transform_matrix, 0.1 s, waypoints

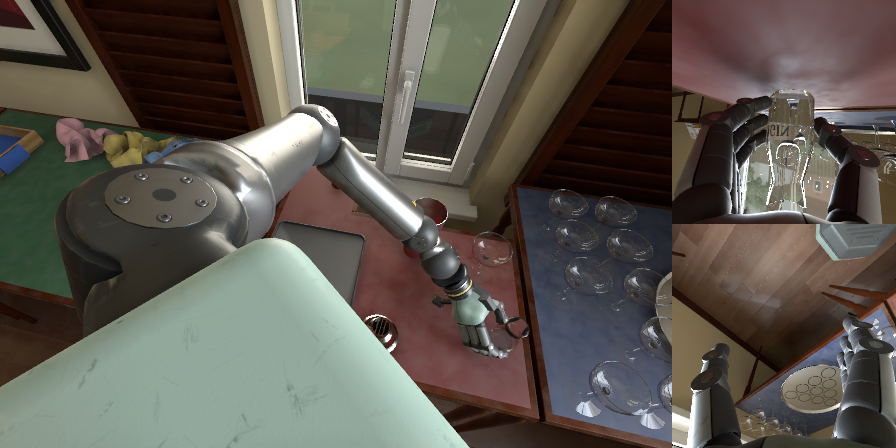R 424 -541 1082, 0 0 -100, 0 100 0, 126, tips 0 -75 145, 23 74 147, 0 74 147, -23 74 147. L 505 3 778, 16 -77 -62, 98 20 -1, 51, tips 0 43 145, 23 -23 147, 0 -25 147, -23 -23 147. Base. Head 52 53. Camera 100 57 1485, 37 47 -80, 79 -62 0
right matrix: -1.000 0.000 -0.002 0.424 0.000 1.000 0.002 -0.541 0.002 0.002 -1.000 1.082; gripper: 0.126; thumb: 0.000 -0.075 0.145; index: 0.023 0.074 0.147; middle: 0.000 0.074 0.147; ring: -0.023 0.074 0.147
left matrix: -0.132 0.979 0.156 0.505 0.606 0.204 -0.769 0.003 -0.785 -0.007 -0.620 0.778; gripper: 0.051; thumb: 0.000 0.043 0.145; index: 0.023 -0.023 0.147; middle: 0.000 -0.025 0.147; ring: -0.023 -0.023 0.147
base: 0.000 0.000 0.000
head: 0.905 0.929

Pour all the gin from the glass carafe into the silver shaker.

right matrix: -1.000 0.000 -0.001 0.424 0.000 1.000 0.001 -0.542 0.001 0.001 -1.000 1.082
left matrix: -0.137 0.977 0.164 0.505 0.604 0.213 -0.768 0.003 -0.785 -0.006 -0.619 0.778; gripper: 0.050; thumb: 0.000 0.042 0.145; index: 0.023 -0.019 0.147; ring: -0.023 -0.019 0.147
base: 0.000 0.000 -0.001
head: 0.899 0.929
